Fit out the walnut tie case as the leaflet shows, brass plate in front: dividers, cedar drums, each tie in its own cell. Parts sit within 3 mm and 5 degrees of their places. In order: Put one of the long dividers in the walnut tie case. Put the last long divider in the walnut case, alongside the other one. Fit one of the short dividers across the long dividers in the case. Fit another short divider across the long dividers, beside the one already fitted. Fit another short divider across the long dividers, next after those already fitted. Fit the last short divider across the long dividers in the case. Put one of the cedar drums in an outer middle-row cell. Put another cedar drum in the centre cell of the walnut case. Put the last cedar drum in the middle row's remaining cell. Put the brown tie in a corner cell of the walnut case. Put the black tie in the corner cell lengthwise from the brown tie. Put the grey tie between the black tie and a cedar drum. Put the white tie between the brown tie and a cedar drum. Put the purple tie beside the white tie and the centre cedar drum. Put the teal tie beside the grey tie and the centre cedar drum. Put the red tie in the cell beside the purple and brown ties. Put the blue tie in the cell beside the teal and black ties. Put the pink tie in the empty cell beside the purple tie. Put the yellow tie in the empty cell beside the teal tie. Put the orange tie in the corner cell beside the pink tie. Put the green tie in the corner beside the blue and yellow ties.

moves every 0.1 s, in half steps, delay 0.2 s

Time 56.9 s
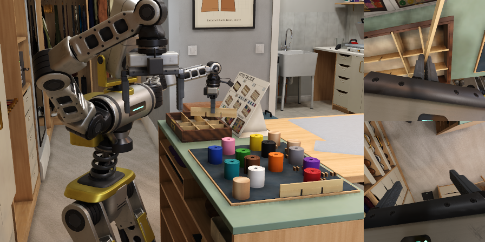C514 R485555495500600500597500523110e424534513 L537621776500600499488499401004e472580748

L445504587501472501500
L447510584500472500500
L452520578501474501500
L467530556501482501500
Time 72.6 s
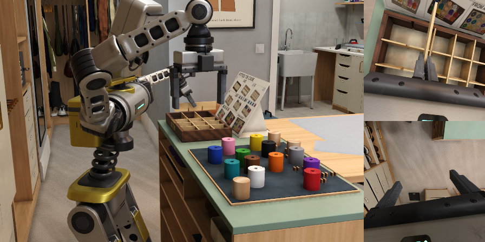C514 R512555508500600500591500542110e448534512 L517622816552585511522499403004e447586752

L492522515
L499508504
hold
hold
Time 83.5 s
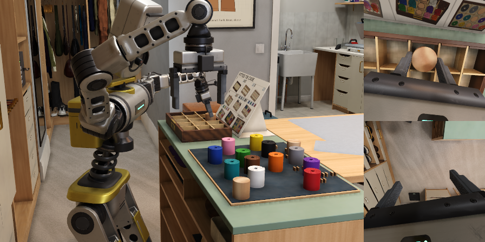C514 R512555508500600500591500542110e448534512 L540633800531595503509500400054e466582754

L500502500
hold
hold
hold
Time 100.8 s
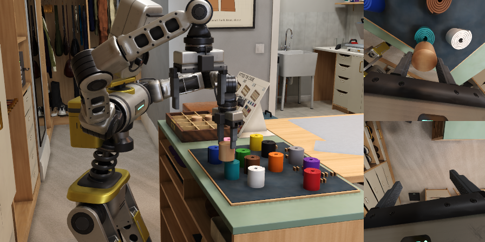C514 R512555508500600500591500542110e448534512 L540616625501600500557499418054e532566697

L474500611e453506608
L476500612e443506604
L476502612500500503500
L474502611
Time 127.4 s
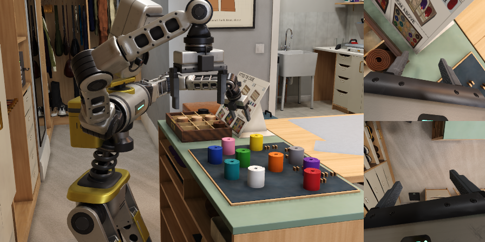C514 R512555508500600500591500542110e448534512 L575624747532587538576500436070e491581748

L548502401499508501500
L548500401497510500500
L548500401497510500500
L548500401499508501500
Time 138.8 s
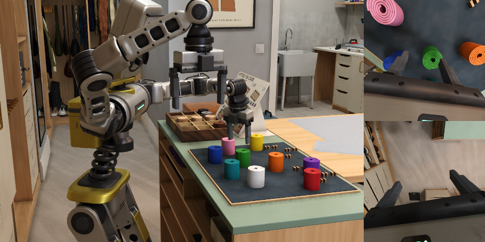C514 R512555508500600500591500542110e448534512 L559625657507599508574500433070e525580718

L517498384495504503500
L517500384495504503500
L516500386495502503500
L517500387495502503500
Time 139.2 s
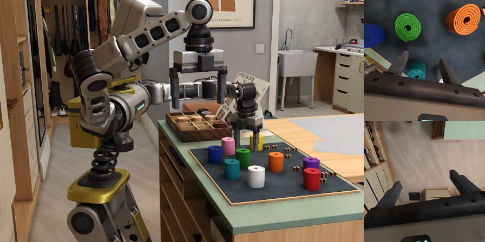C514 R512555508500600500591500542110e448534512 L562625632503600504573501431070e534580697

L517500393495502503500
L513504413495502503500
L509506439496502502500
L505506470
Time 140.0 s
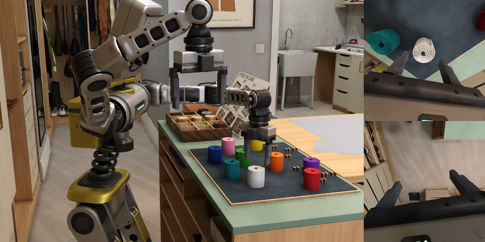C514 R512555508500600500591500542110e448534512 L565626606500600500571500430070e535580671

L500520503
L499540504500502500497
L497546503
L497540500500500500497
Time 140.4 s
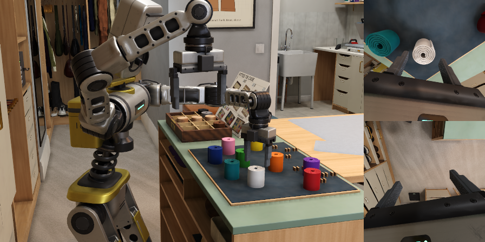C514 R512555508500600500591500542110e448534512 L566630607500600500571500430067e535582672

L500522500
L500508500501500499497
hold
L499500499500500500497
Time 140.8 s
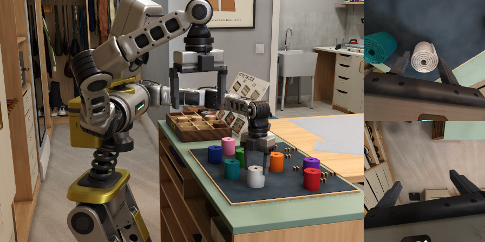C514 R512555508500600500591500542110e448534512 L565635607500600500571500430061e535585672

hold
L500500500500500500497
hold
hold
L500500500500500500497
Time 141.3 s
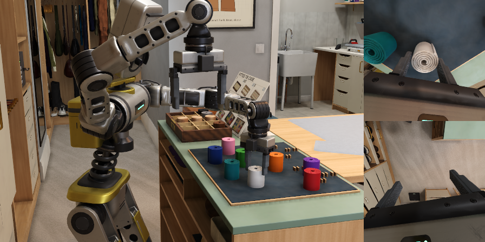C514 R512555508500600500591500542110e448534512 L565635607500600501571500430056e535585672

L500496500
L500474500
L500446503500500500497
L497422519
L496414541
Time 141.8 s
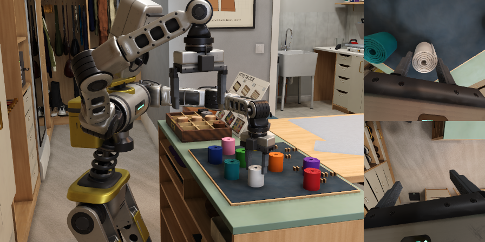C514 R512555508500600500591500542110e448534512 L565632607500600501571500430053e535582672

L492434573500498500497
L488464596499496501500
L485488607
L486498610500496500500
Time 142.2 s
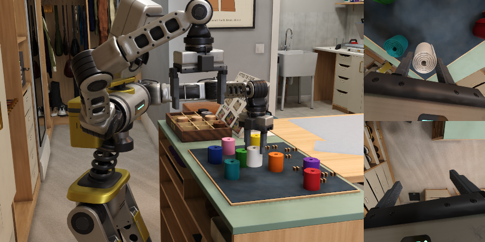C514 R512555508500600500591500542110e448534512 L564617618501600500572500430051e535576686

L484502612501496501497
L484502612
L486502610501498501500
L487500611500496500500
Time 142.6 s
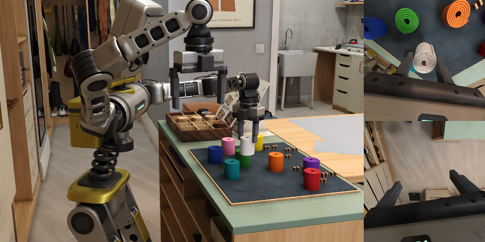C514 R512555508500600500591500542110e448534512 L561616641501600500573500432049e530578708

L486500610
L484500612500498500500
L486500610501496501500
L486500610
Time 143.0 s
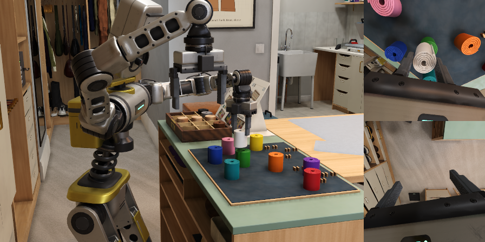C514 R512555508500600500591500542110e448534512 L558616665501600500575499433048e519579727

L486500610501496501500
L486500610
L486500610500496500500
L486500610
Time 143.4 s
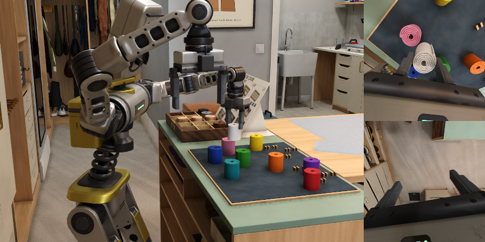C514 R512555508500600500591500542110e448534512 L555616689500600500577500436048e504580740

L486500610500496500500
L486500610
L486500610500498500500
L486500610501496501500
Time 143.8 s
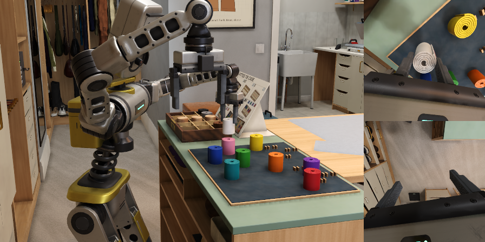C514 R512555508500600500591500542110e448534512 L552616712500600500578499438048e489580748

L486500610
L486500610500496500500
L486500610
L487500611501496499500
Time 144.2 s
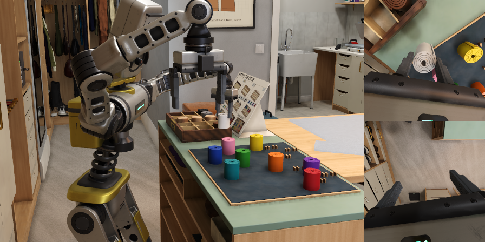C514 R512555508500600500591500542110e448534512 L548616736500600500579500439048e479579752

L488498610
L487498609501496501500
L487500609501496501500
L487502603
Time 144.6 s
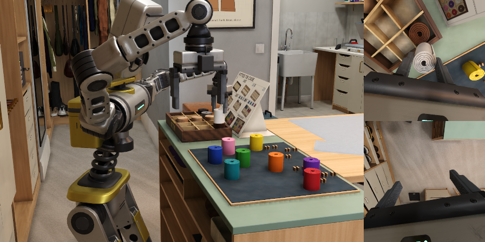C514 R512555508500600500591500542110e448534512 L546616759500600499581500441048e476579753

L490504581501498499500
L494504558501498499500
L498502530
L501500508
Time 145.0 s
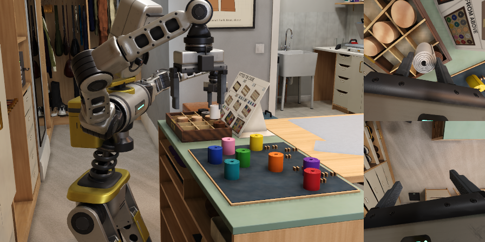C514 R512555508500600500591500542110e448534512 L543617779500600499582500443048e478579752

hold
hold
hold
Re496494504 L506522505
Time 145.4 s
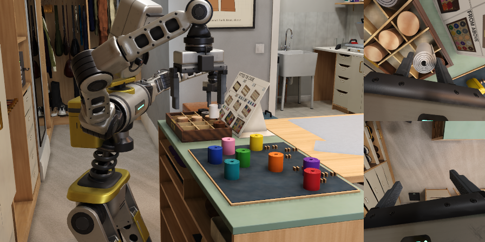C514 R512555508500600500591500542110e448534512 L543617781500600500582500443048e479579752

L508546509
L506566508
L503570503
L500558500
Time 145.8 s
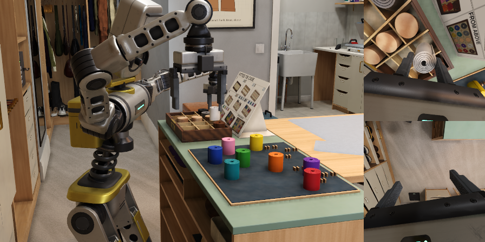C514 R512555508500600500591500542110e448534513 L544624783500600500582500443048e479580752

L499540499
L500520500
L500508500500500500518
hold
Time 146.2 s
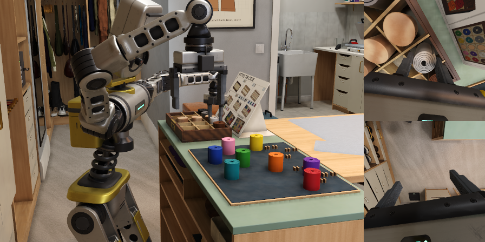C514 R512555508500600500591500542110e448534513 L544635783500600500582500443048e478580752

hold
hold
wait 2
L500474500
L502450494500500500503
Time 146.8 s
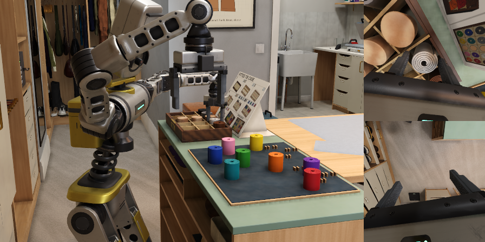C514 R512555508500600500591500542110e448534513 L544635783500600500582500443066e478580752

L519450463503506497500
L535466430507514495500
L544482411508518494500
L548494403508520494500
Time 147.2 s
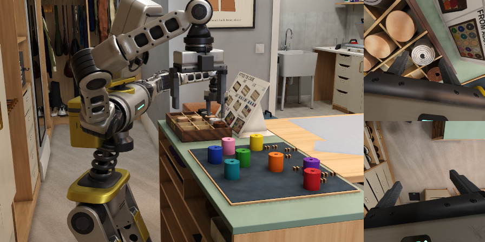C514 R512555508500600500591500542110e448534513 L546627778501600501580500441069e478579752

L550500400508520494500
L550502400507520493500
L549500399505520491500
L549500399507520493500
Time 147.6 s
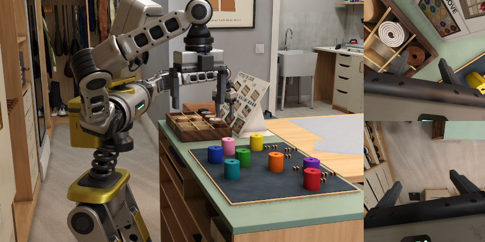C514 R512555508500600500591500542110e448534513 L557625757507599507571500430069e482580751

L550500400507520493500
L550500400506520490500
L550500400506518490500e552506477
L550500400505518491500
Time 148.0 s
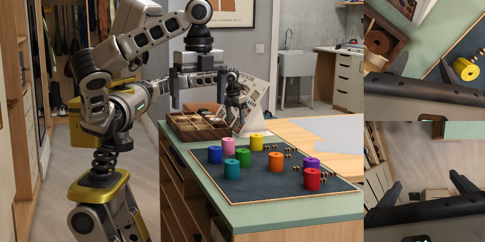C514 R512555508500600500591500542110e448534513 L567625736514598511560500420069e492583747

L552498399505520491500
L550500398504520490500
L550500398505520488500
L550500400505520488500
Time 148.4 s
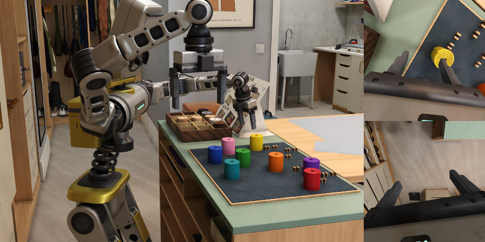C514 R512555508500600500591500542110e448534513 L578625714523597513548500412069e504585740

L550498400504520490500
L550498400504520490500
L550500398504520490500
L550500398502520489500e547500438
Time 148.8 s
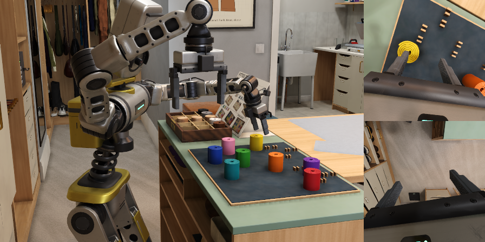C514 R512555508500600500591500542110e448534513 L589625693532594512534500406069e517586729

L550498398502520489500e545494433
L550498398502520489500
L550498398501520487500
L550498398501520487500
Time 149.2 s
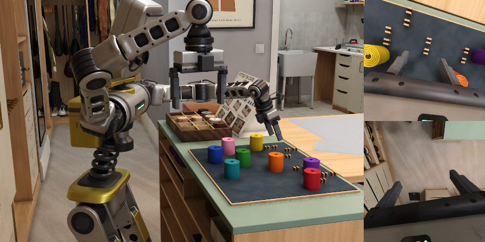C514 R512556508500600500591500542110e448534513 L600625671540591509520500402069e527586714

L550498398501520487500
L550498398501520487500
L550498398501518487500
L546498402499518489500
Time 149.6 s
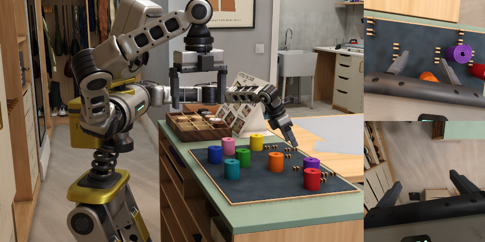C514 R512555508500600500591500542110e448534513 L610624649549587503506500400069e534586696

L538500421499516492500
L526504446498510493500
L515504474500506494500
L505502491500502497500
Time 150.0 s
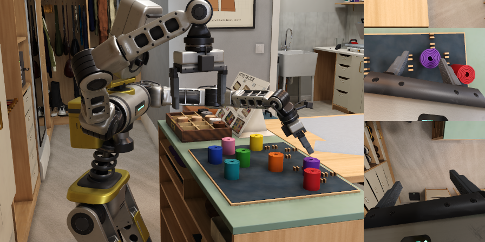C514 R512555508500600500591500542110e448534513 L619624630554584497493500400069e536585679

hold
hold
L499520501
L496542502500502500497
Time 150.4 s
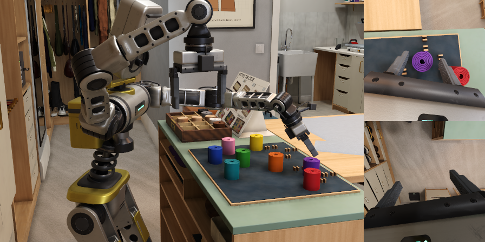C514 R512555508500600500591500542110e448534513 L620624627556583495492500400069e536585678

L497548503
L499538501500500500497
L500522500
L499508499500500500497
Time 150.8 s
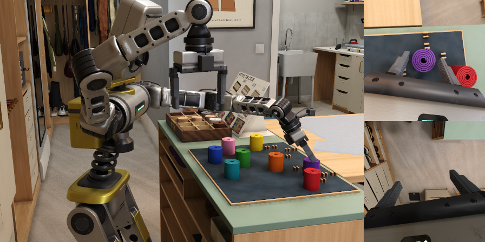C514 R512555508500600500591500542110e448534513 L620632628556583495491500400063e535590679

hold
L499500501500500500497
hold
L500496500500500500497
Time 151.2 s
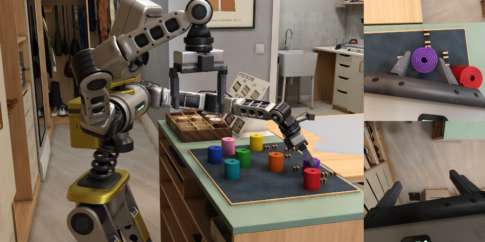C514 R512555508500600500591500542110e448534513 L620634628556583495491500400058e535590679

L500474500
L500446503
L491422516500496500497
L479416532500492500500
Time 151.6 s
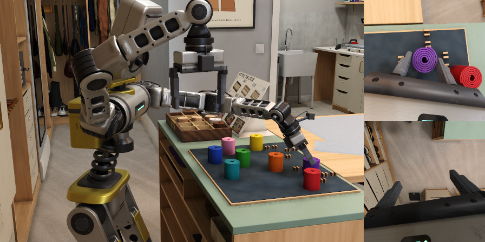C514 R512555508500600500591500542110e448534513 L620630628556583495491500400055e535588679

L464434559500486500500
L451464582499482501497
L444488594499478501500
L441498597500476500500
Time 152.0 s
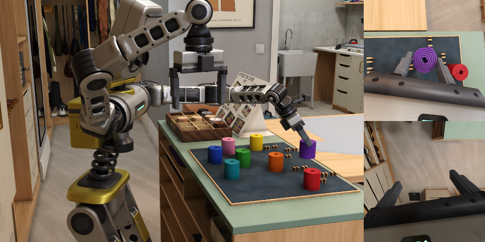C514 R512555508500600500591500542110e448534513 L614615637556583499499500400053e534582693

L441502597501478501497
L441502597500478503500
L439502596500476503500
L438504597501476501500
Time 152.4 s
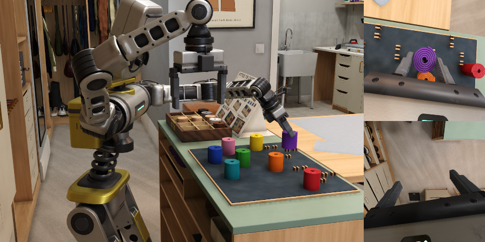C514 R512555508500600500591500542110e448534513 L602614657556583508515500401050e528583712

L438504597501478501497
L441502597499478501500
L441502597499476501500
L439502596501476501500
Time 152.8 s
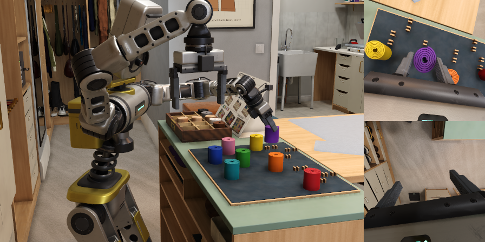C514 R512555508500600500591500542110e448534513 L589614678554583517531500405049e517584728

L439502596501478501500
L439502596500478500500
L438502597499476501500
L439500596500476503500
